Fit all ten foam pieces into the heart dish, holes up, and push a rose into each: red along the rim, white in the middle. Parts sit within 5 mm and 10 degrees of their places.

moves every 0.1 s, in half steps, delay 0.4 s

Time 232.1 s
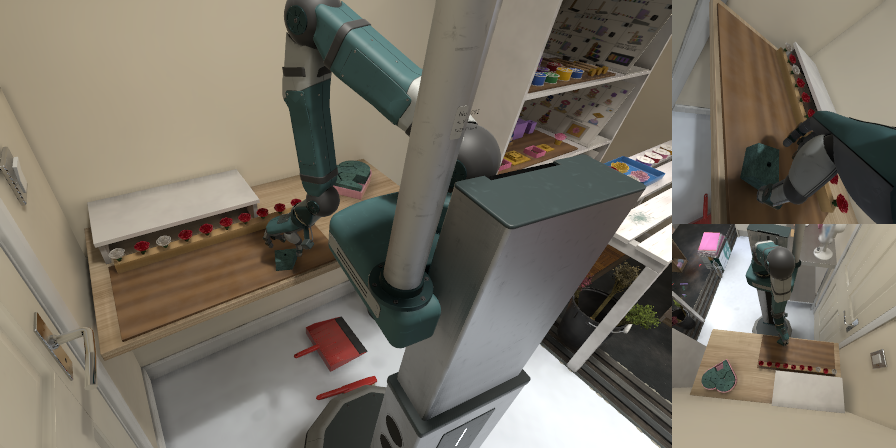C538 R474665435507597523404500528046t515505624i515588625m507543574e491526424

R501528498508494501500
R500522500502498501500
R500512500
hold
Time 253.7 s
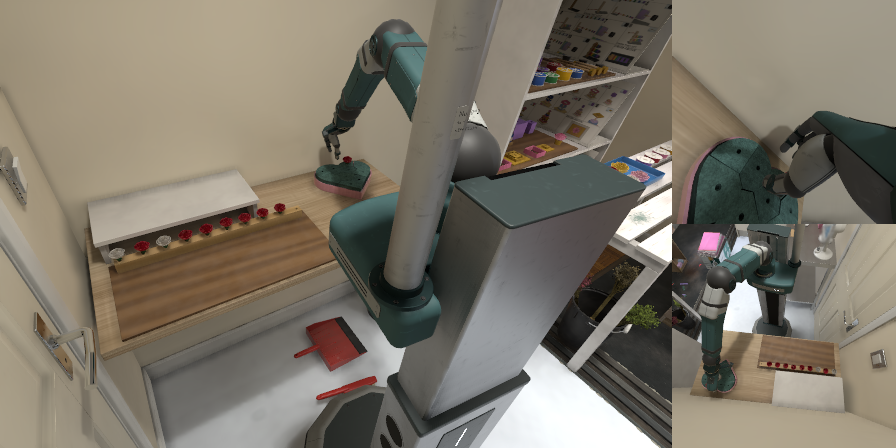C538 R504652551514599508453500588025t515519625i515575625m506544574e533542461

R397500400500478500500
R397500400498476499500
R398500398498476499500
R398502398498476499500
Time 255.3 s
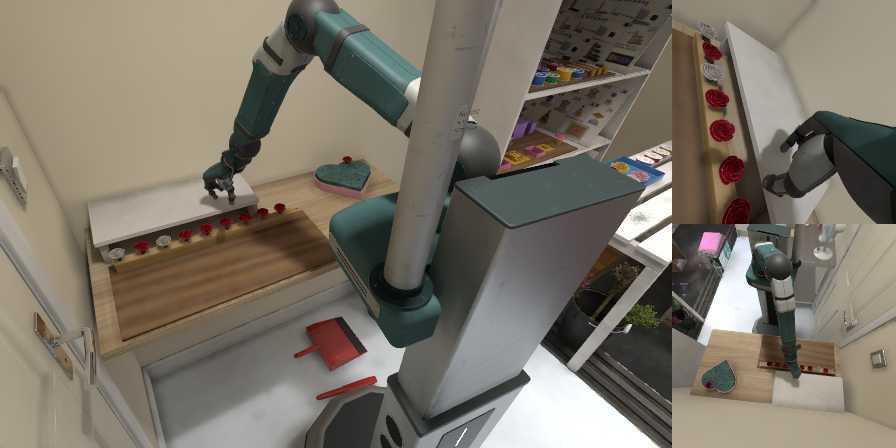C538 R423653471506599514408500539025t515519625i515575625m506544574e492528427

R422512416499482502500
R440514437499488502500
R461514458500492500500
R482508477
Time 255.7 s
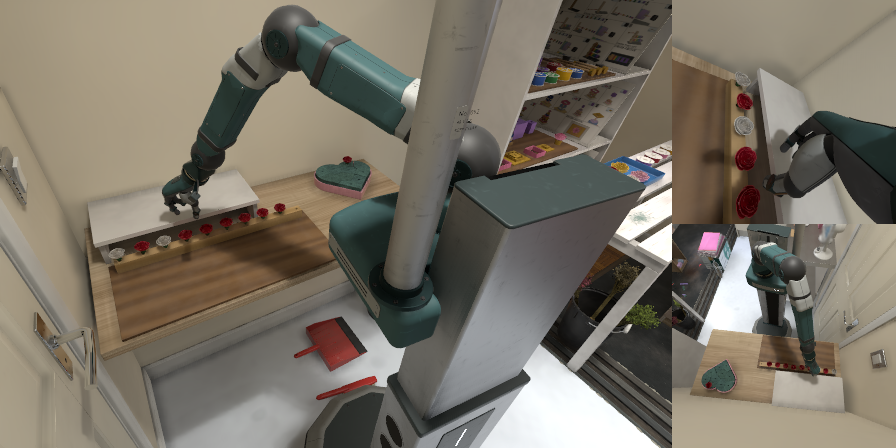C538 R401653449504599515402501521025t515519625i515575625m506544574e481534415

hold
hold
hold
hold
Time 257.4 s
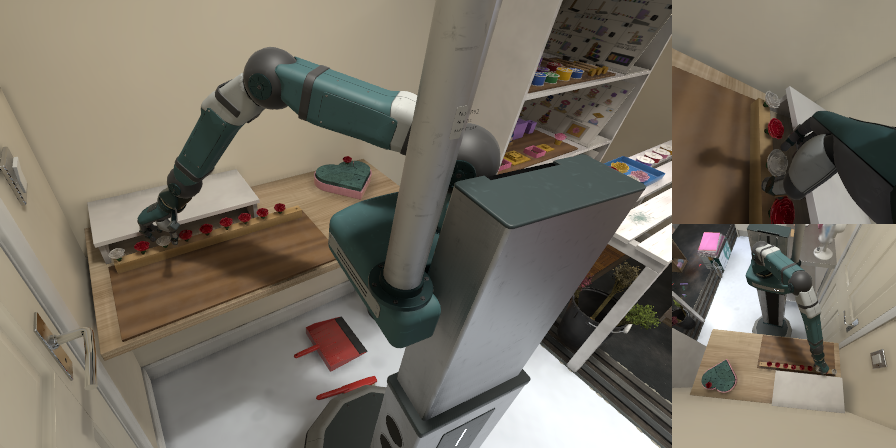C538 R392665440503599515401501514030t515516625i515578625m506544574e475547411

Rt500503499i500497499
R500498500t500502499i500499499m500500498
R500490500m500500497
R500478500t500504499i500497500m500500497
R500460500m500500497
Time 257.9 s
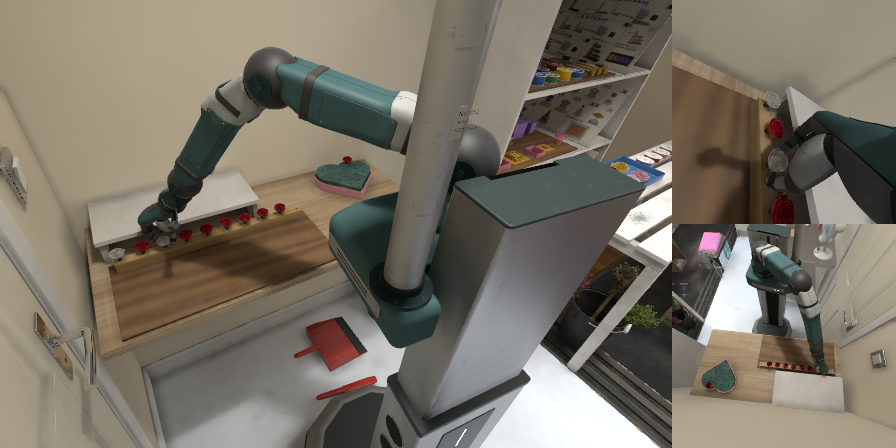C538 R392665440503599515401500514019t515523625i515571626m507544574e475547411

R500446500
R500436500
R505434504
R528440524500506500500
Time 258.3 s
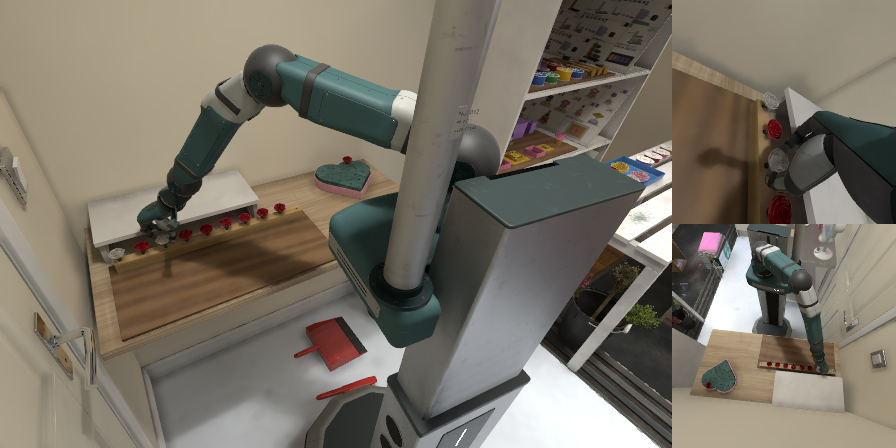C538 R392663440503599515401501514019t515524624i515572625m507544571e476546411

R556450547500512500500
R586470574500518500500
R604490588501520498500
R612500597501524498500
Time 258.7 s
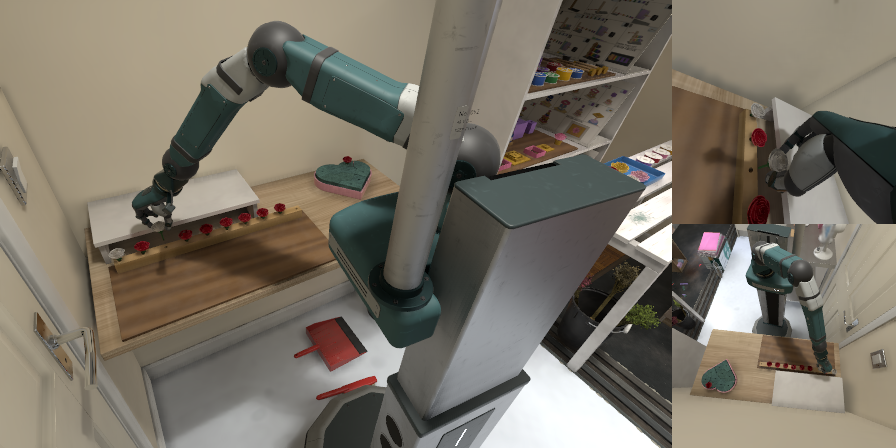C538 R392651440502599515401500514018t515524624i515571625m507544569e479536410

R613500599500526500500
R615500600500526500500
R617500600501526498500
R617500600501528498500
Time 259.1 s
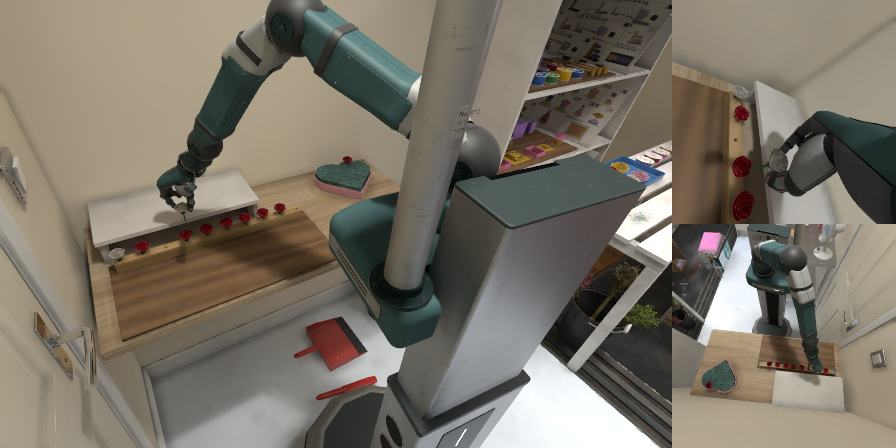C538 R408644452504599515403500525018t515524624i515571625m507544569e486525415

R617500600501528498500
R615500600501528498500
R617500600501528498500
R617500600500530500500
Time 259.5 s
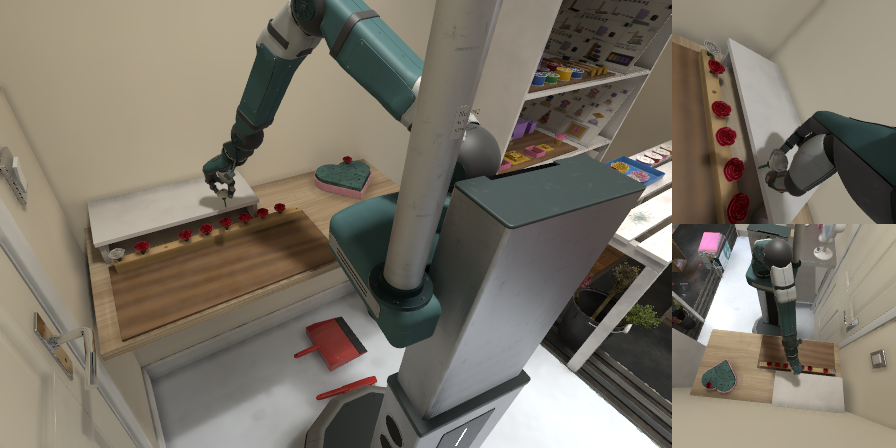C538 R431644471506599514409500542018t515525624i515571625m507544569e496520425

R617500600500530500500
R617500600501528498500
R619500601501528498500
R618500598501528498500
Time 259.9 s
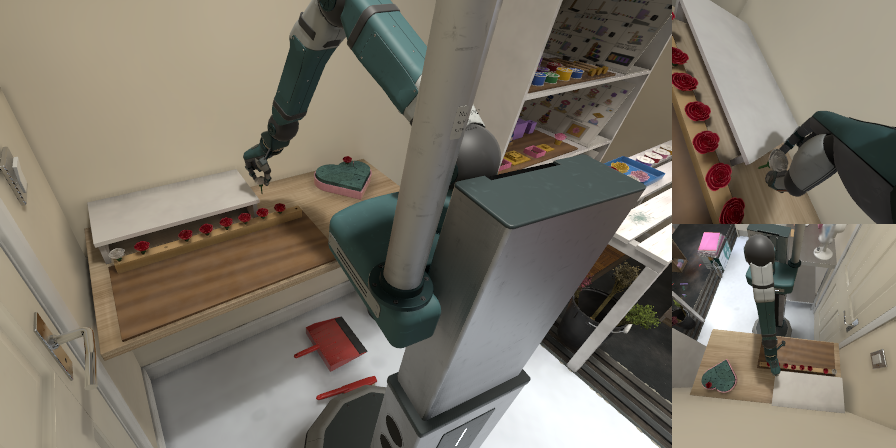C538 R454644491509599512420500560018t515525624i515571625m507544569e507518435

R618500598501528498500
R620498599503526499500t500502500i501497499
R618500598503526499500
R614500595500524500500
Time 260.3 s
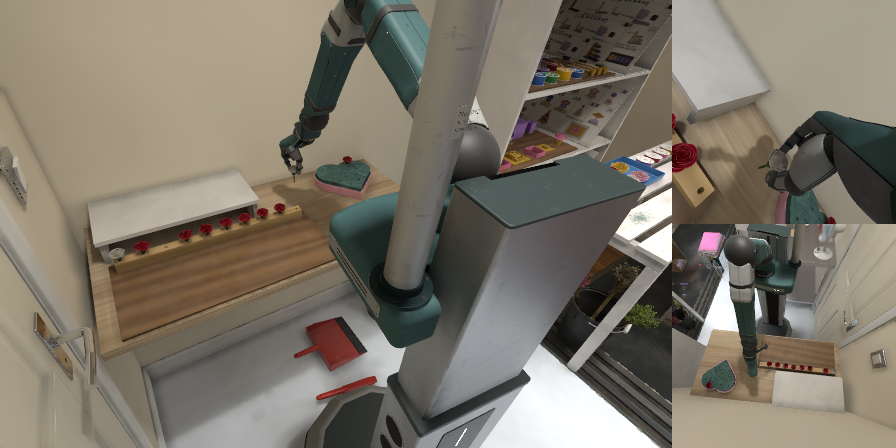C538 R478644510512599510434500575017t515525624i515571625m507544569e518518444

R608504589500522500500i500498500
R582520566502516501500
R552540540503510499500
R524546518
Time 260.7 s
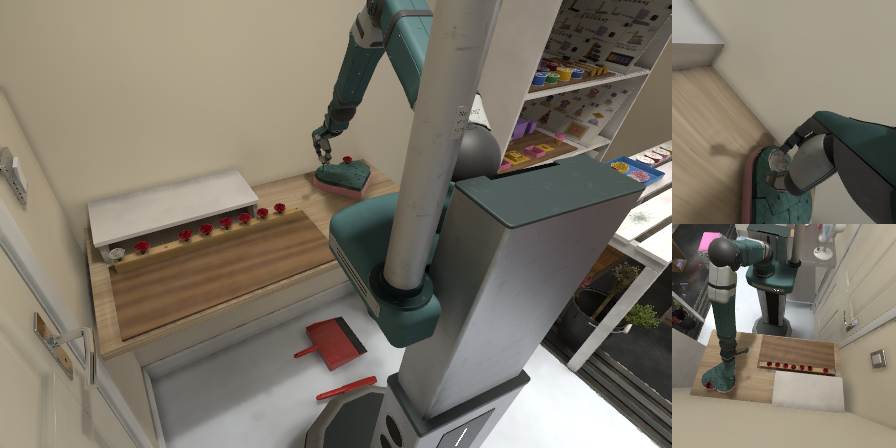C538 R501644529513599508449500586017t515524624i516570625m507544569e530522452

R509540505
R502522501
hold
R500500500
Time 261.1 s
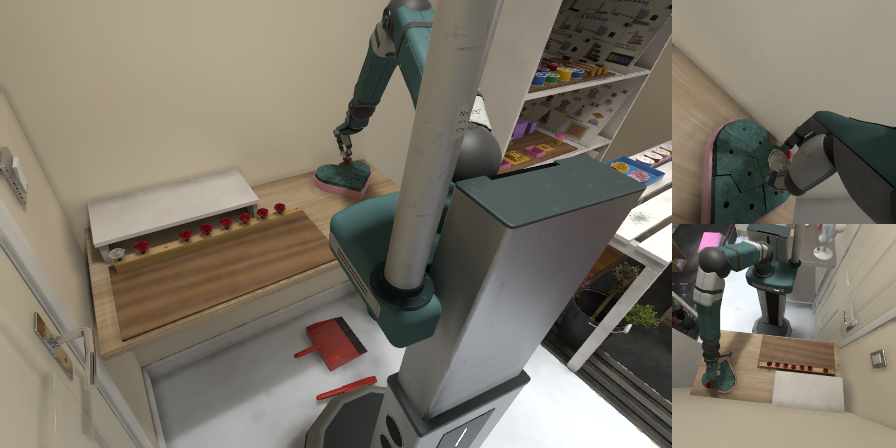C538 R518648543514599506460500592017t515525624i515570625m507544569e537530458

hold
hold
R500506500
R501512498
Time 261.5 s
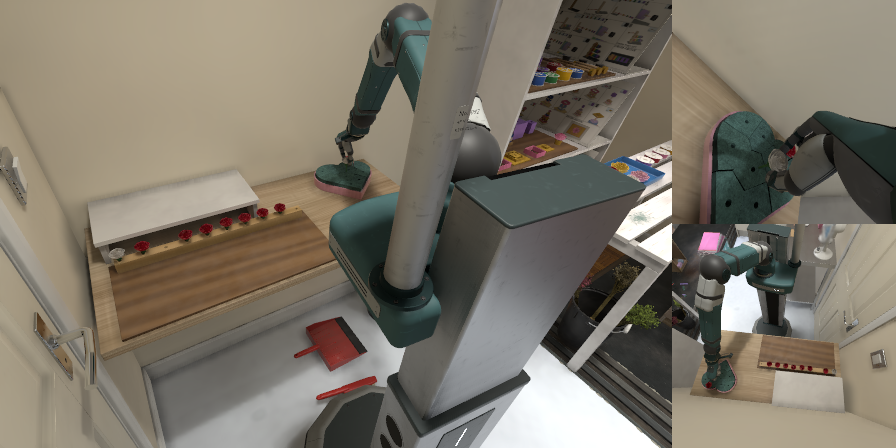C538 R519654544515599506460500592017t515525624i515570625m507544569e538534460

R501518498
R500520500
R500520500
R500522500
R503528499
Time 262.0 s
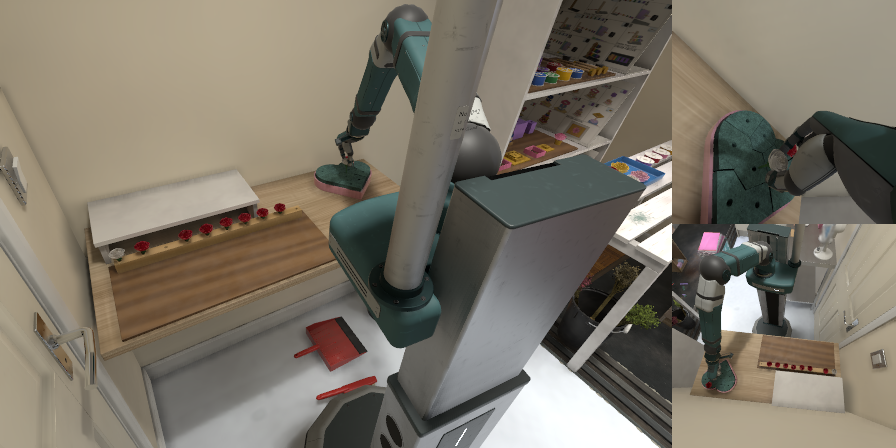C538 R519655544515599506460500592017t515525624i515570625m507544569e538535460

R503530499
R503526499
R500520500
R500510500
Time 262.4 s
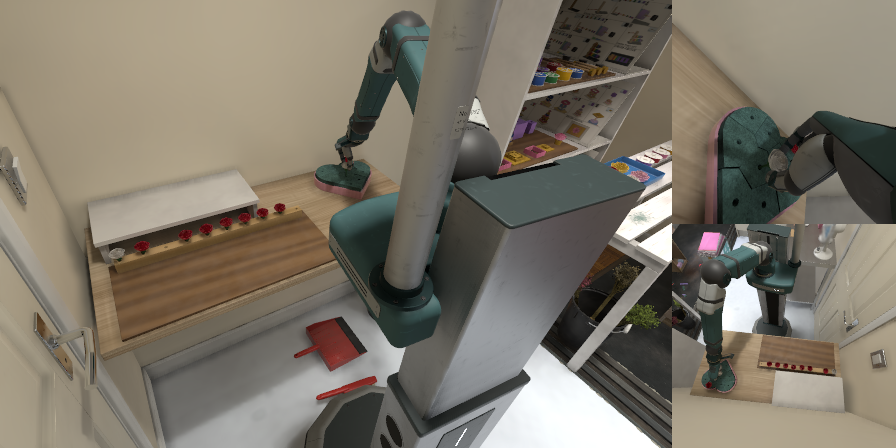C538 R519659544515599506460500592017t515525624i515570625m507544569e537538461

hold
Rt501502500
R500500500
hold
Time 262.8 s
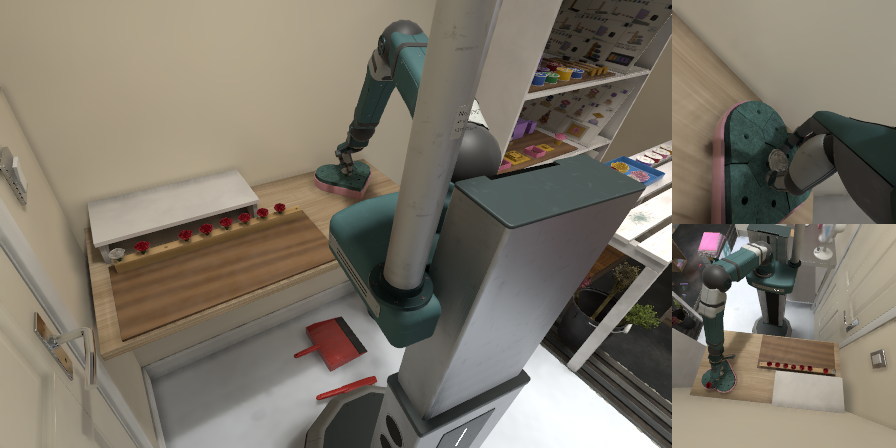C538 R519665544515599506460500592017t515525624i515570625m507544569e537542463

Rt500501500i500499500
Rt499499500i500501500
Rt499496500i500503500
Rt500496500i500504500
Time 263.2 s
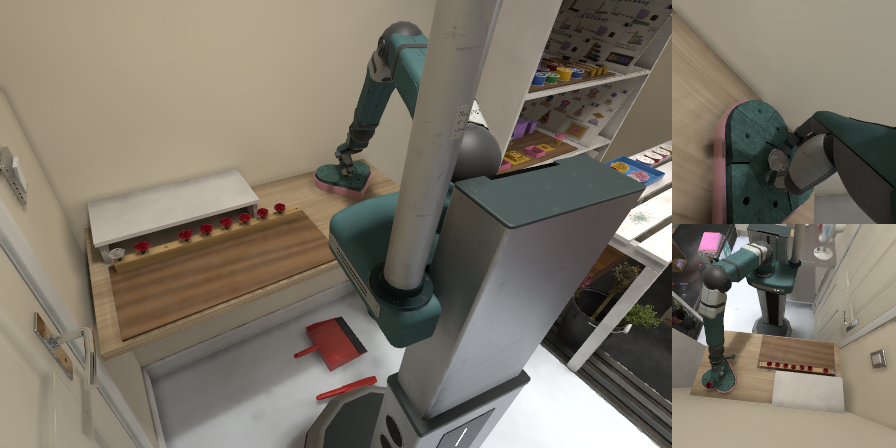C538 R519665544515599506460500592017t516525624i515570625m507544569e537543463

hold
Rt500497500m500500502
Ri500501500m500500504
Rt500498500i500501500
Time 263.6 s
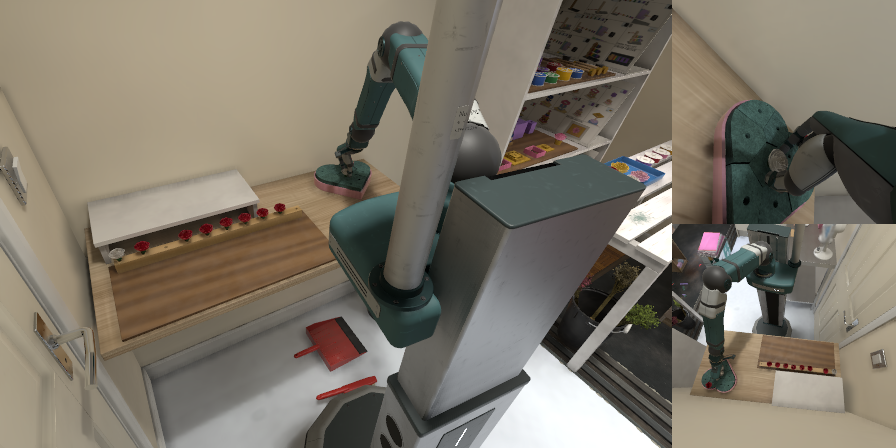C538 R519665544515599506460500592020t515523624i515572625m507544569e537543463

R500498500m500500503
R500496500
R500484500
R500470500
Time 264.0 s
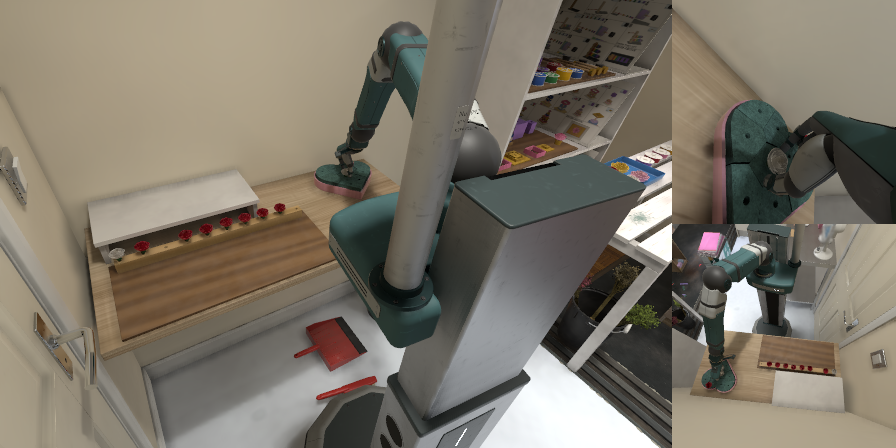C538 R519665544515599506460500592024t515519624i515574625m507543572e537543463

R500452500
R497444495
R476454471501492498500
R451470444502482494500
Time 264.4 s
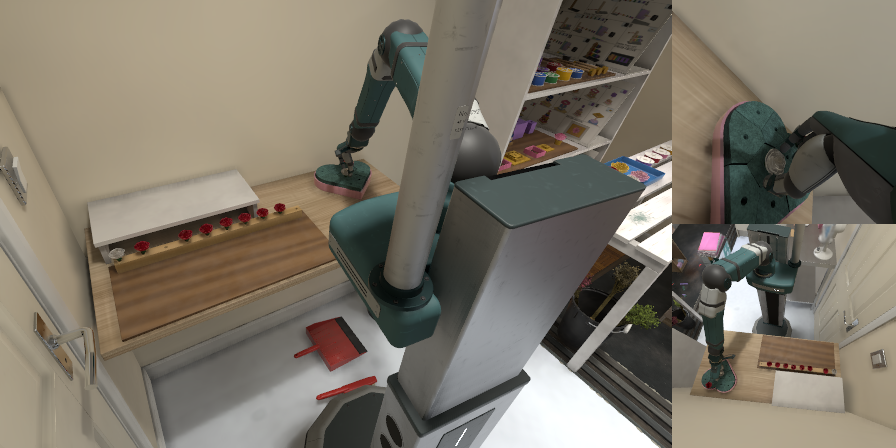C538 R519663544515599506460500592025t515519624i515575625m507543574e537542463

R427486418502472492500
R414496401505466491500
R406500392505464491500
R405502390505462491500
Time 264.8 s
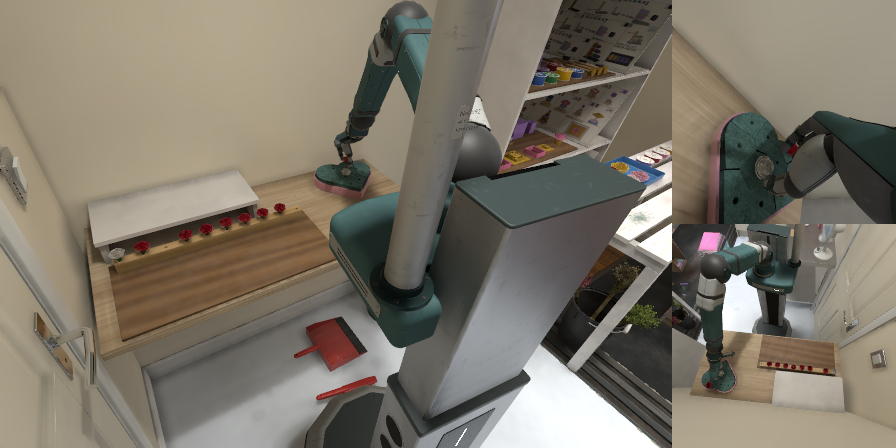C538 R516654540515599508457500590025t515519624i515575625m507543574e537533459

R404502392507462492500
R404502392507460492500
R404502392506460494500
R406502392508460494500
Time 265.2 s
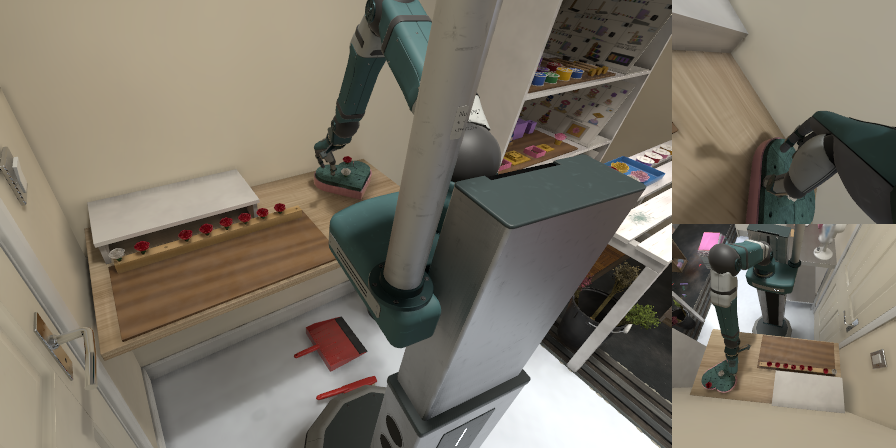C538 R499652521519597515437500578025t515519624i515575625m507543574e528525453

R413508399508464496500
R424512411505470497500
R442516433503478499500
R461514456500486500500
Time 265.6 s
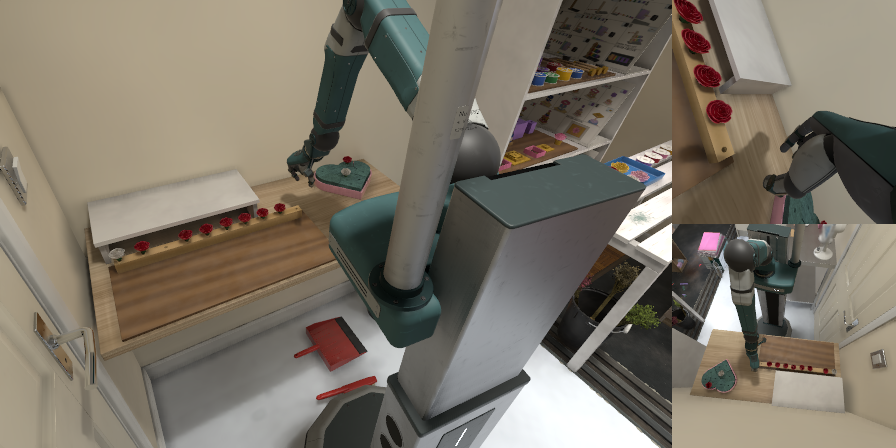C538 R480652500518595526418500557025t515519624i515575625m507543574e517521444

R480510477
hold
R497500497
hold
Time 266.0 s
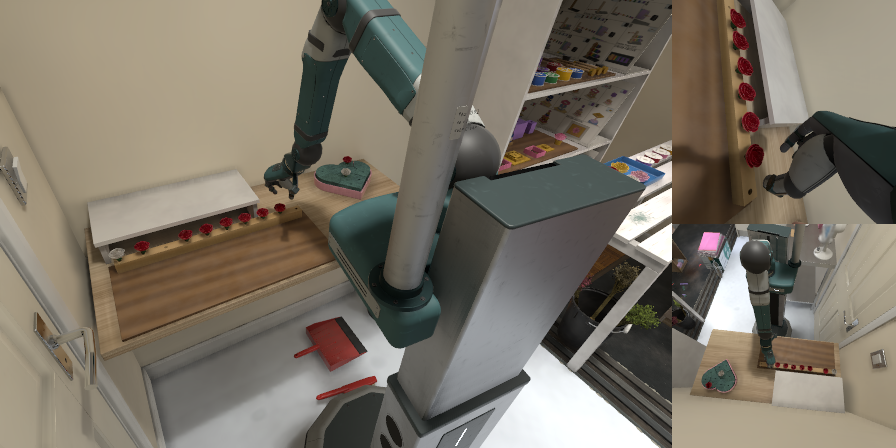C538 R467655484515593533408500540025t515519624i515575625m507543574e507521437

hold
hold
R499512504t500497500i500503500
R500526506
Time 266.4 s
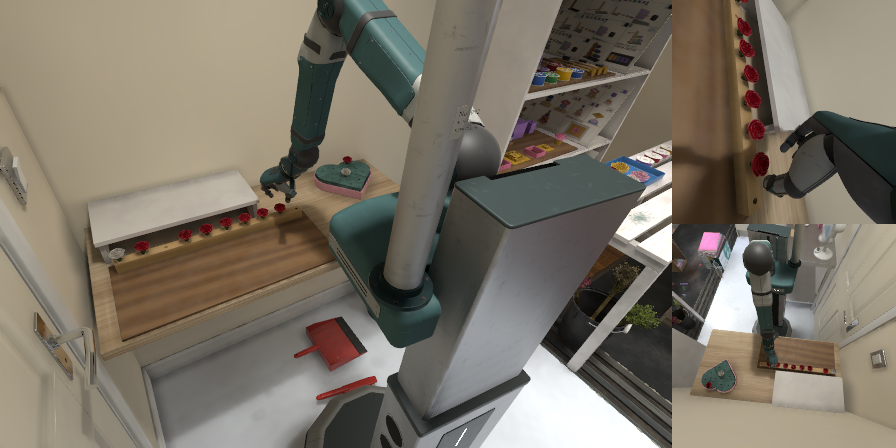C538 R465656482514594533408500538025t515519624i515575625m507543574e505521436

R501536504
R501536503500500500500
R502532501
R500526500
R500516500
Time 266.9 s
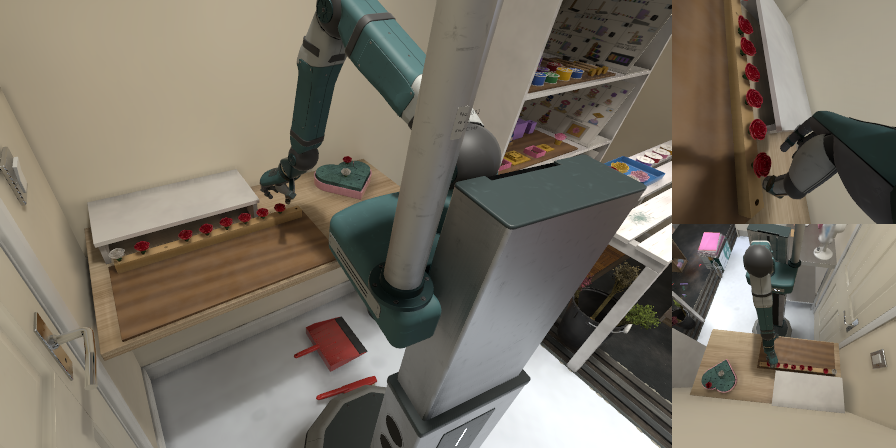C538 R465658483514593533408500539028t515517624i515577625m507543574e504524437

hold
hold
hold
Rt500512500i500489500
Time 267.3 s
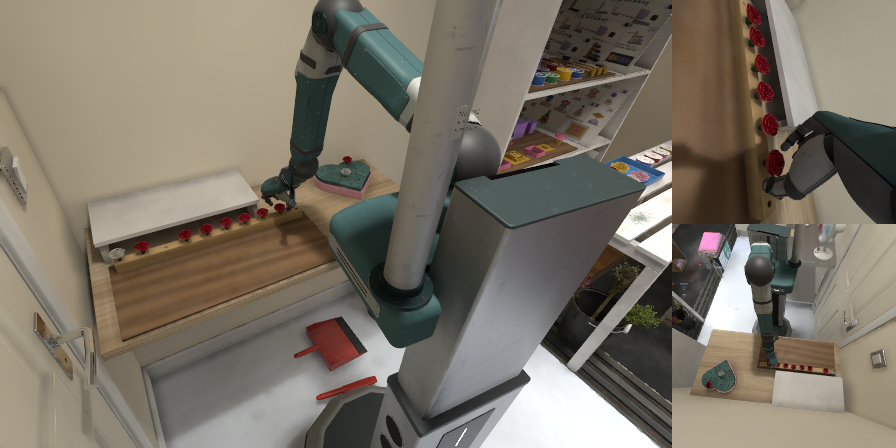C538 R465665483514593533408500539029t515516624i515578625m507543574e502529440

hold
Rt500504500i500495500
Rt500502499i500498499m500500499
R500494500m500500497
R500486500t501505499i501496499
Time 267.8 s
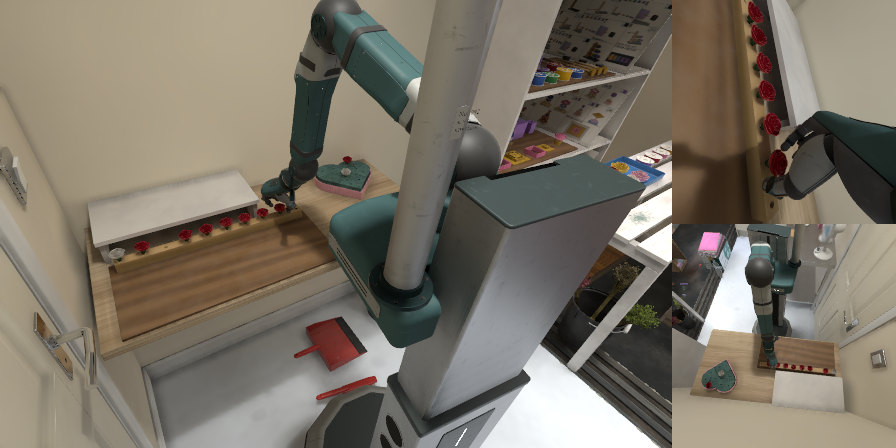C538 R465665483514593533408500539026t515518624i515576625m507543574e502530440

R500470500m500500497
R502454501i500496500
R502440501m500500498
R500432500
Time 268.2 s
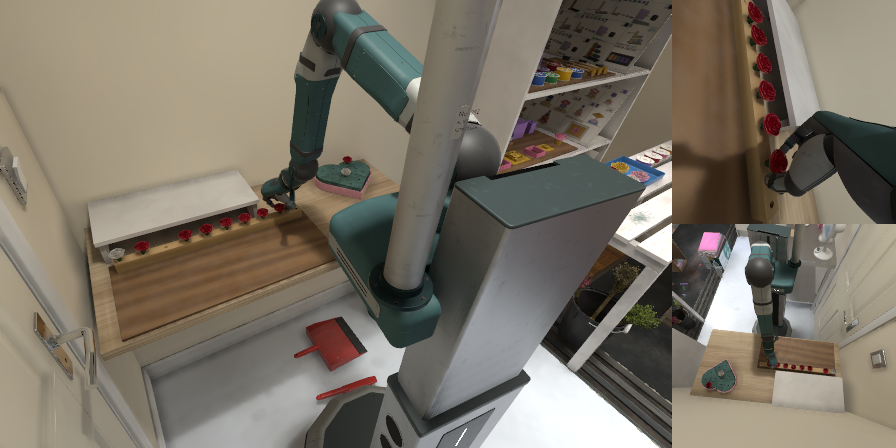C538 R465665483514593533408500539020t515523624i515571625m507543573e502530440

R515436511500504500500
R543444537500512500500
R574462564500520500500
R599482584500526500500
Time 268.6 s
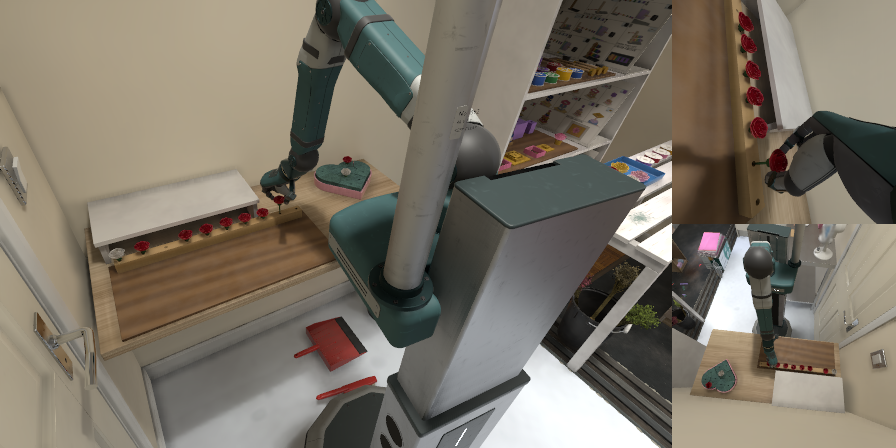C538 R465655483514593533408500539019t515524624i515571625m507543569e506520436

R613496595500530500500
R618500598500532500500
R620500599500532500500
R621500600501530498500
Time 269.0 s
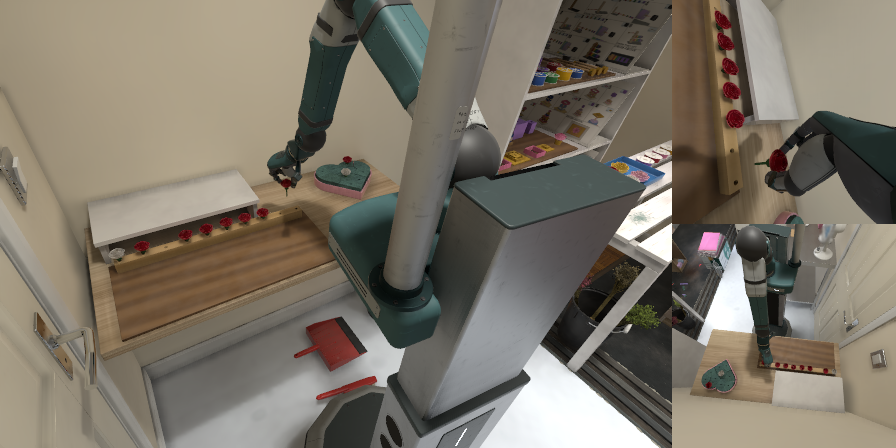C538 R473645489516593532411500546018t515524624i515570625m507543569e513514436

R620500599501528498500
R618500598501528498500t499503500
R602512583500522500500
R572530557502516501500
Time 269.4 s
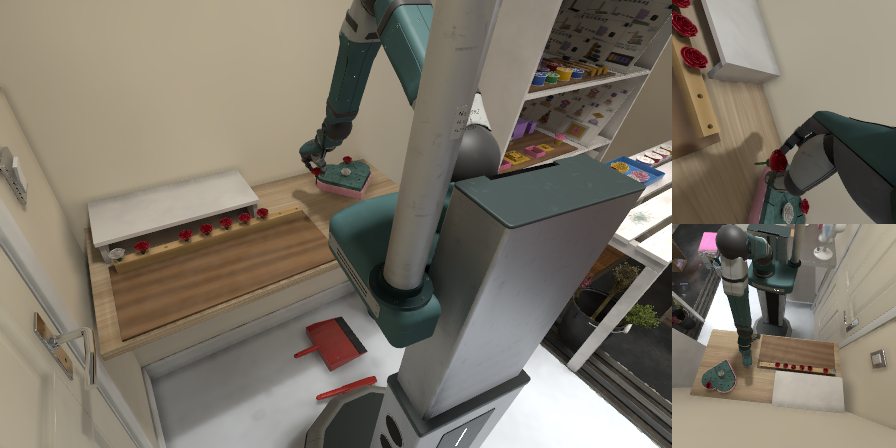C538 R496645508522594527423500564018t516524624i515570625m507543569e525514444

R541544530
R517546512i501496499
R505534504501500498500
hold
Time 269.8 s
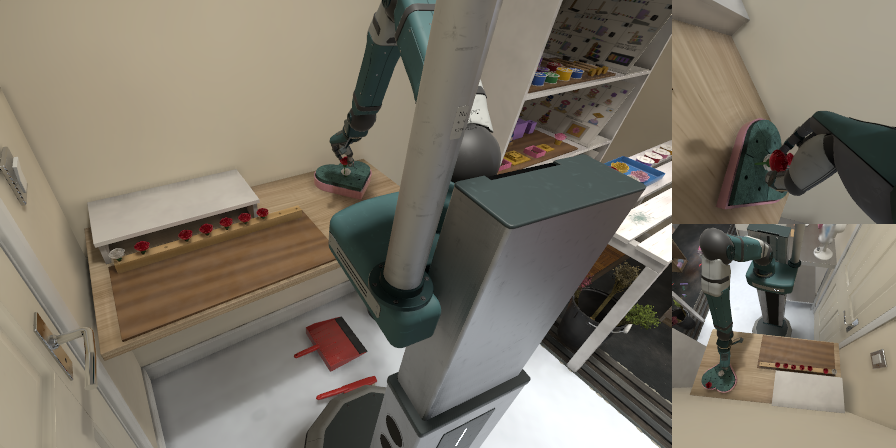C538 R520646528528594522437501578017t515525624i515570625m507543569e537521453

hold
hold
hold
hold
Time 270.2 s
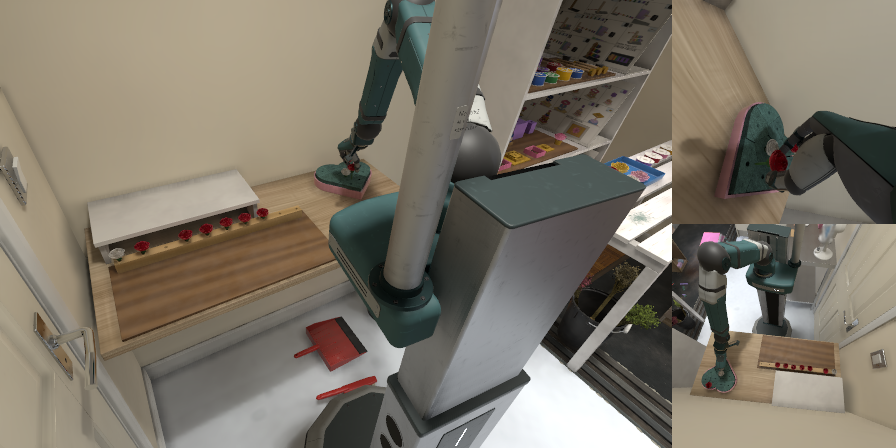C538 R523654530528593522439500579017t515524624i515569625m507543569e538526456

R500506500
R498512499499502502500
R498518499
R500520500t501504499
R500522500
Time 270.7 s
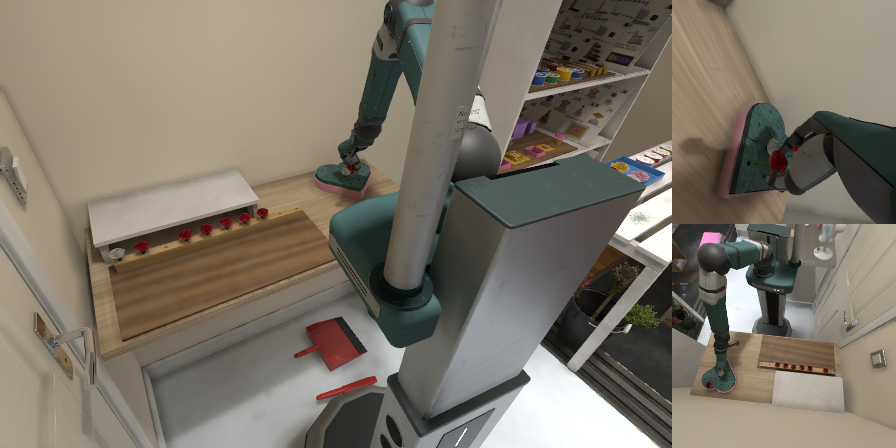C538 R523654530529593522439500579017t515524624i516569625m507543569e538526456

R500522500
R500528500
R500530500
R500526500
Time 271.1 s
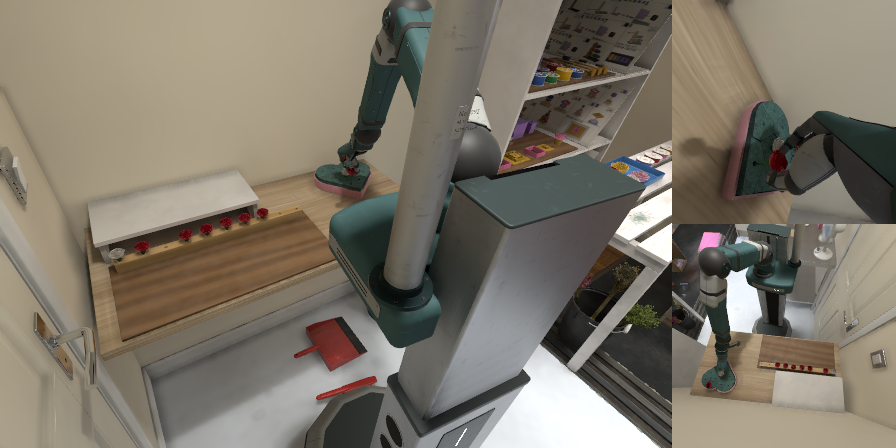C538 R523658530528594521440500580016t515525624i516569625m507543569e538529457

R500518500
R500510500
hold
hold
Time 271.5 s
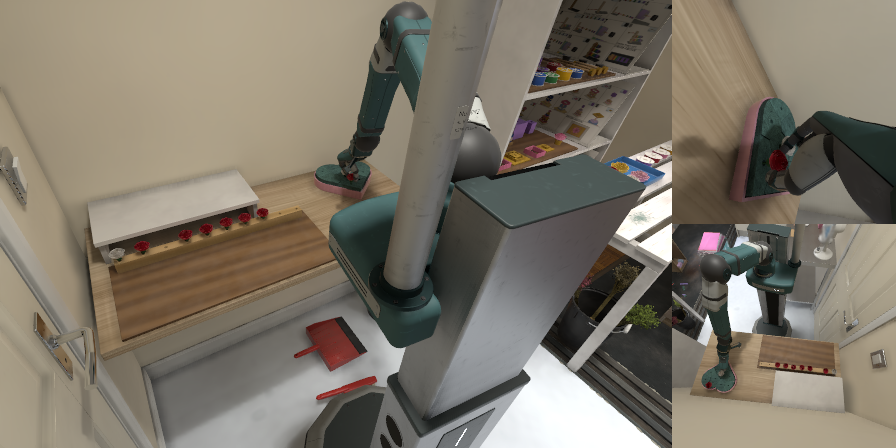C538 R523663530528594521440500580016t515525624i516569625m507543569e537533459

R500500500
Rt500502500i500498500
Rt500501500i500499500
Rt500499500i500501500
Rt500497500i500503500
Rt500495500i500504500
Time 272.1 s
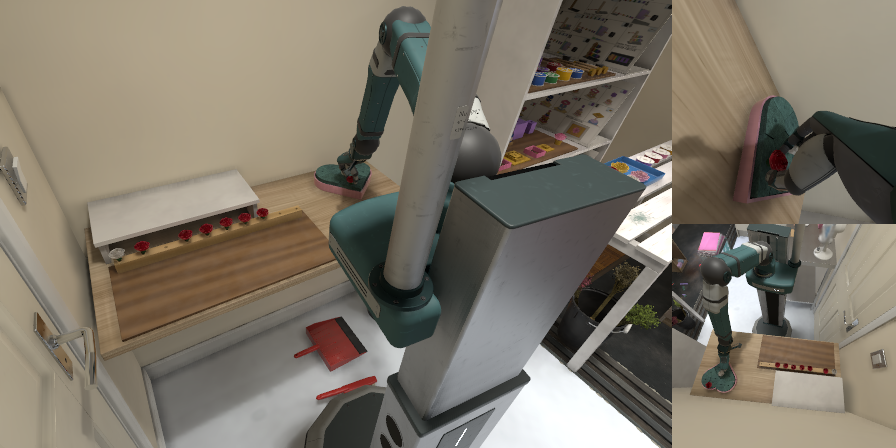C538 R523665530528594521440500580016t515526624i516569625m507543569e537536460

hold
Rt500496500i500502500m500500502
Ri500502500m500500504
Rt500498500
R500498500m500500503
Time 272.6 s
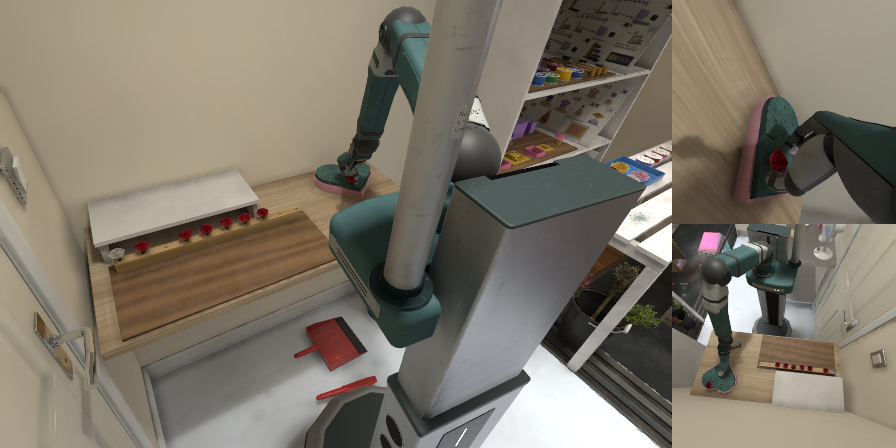C538 R523665530528594521440500580021t515522624i515573625m507543569e537536460

R500496500
R500484500
R500468500
R501454498
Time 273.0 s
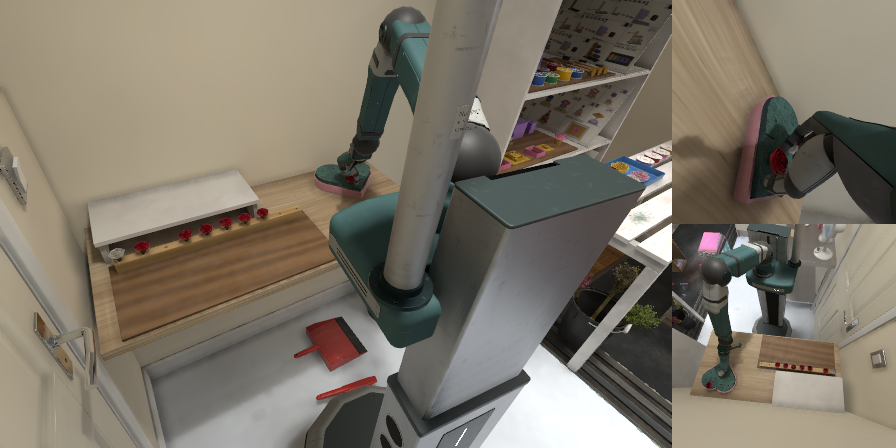C538 R523665530528594521440500580025t515519624i515575625m507543572e537536460

R495446494500498500500
R470454476500494500500
R438470451500488500500
R408486427497480501500
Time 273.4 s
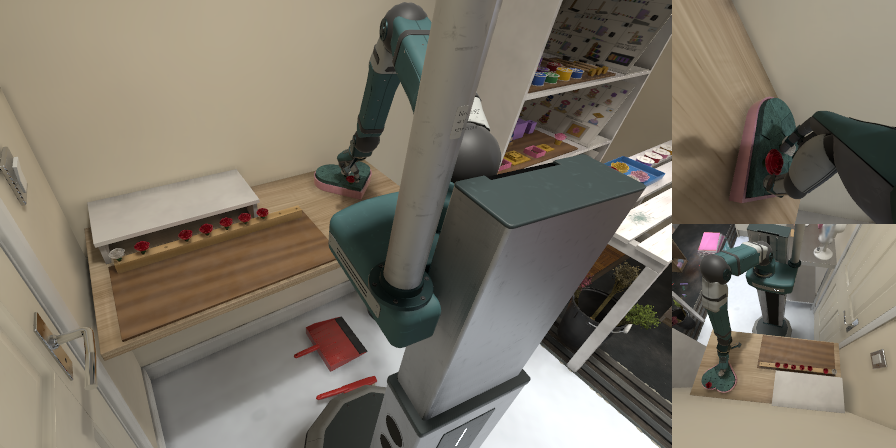C538 R523661530528594521440500580025t515519624i515575625m507543574e537531458

R390496410497476501500
R383500406497474501500
R382502404497474501500
R379500405497472503500
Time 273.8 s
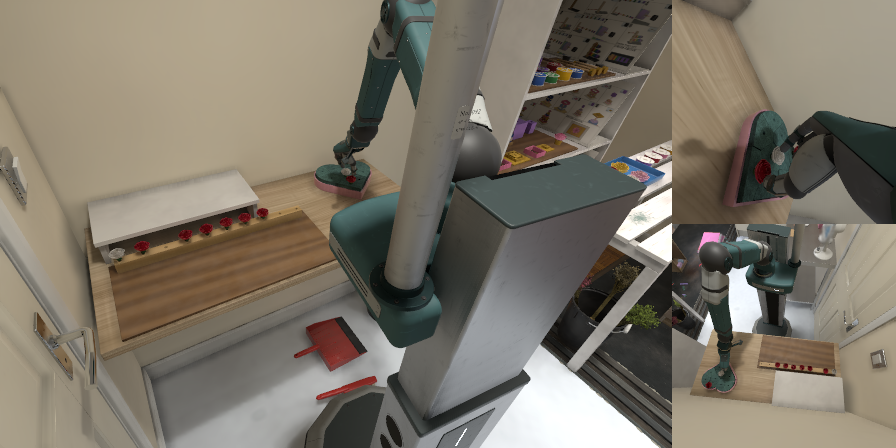C538 R517653526527594523436499577025t515519624i515575625m507543574e535524454

R379500405497472503500
R380500403497472501500
R380502403497472501500
R385506407497472501500
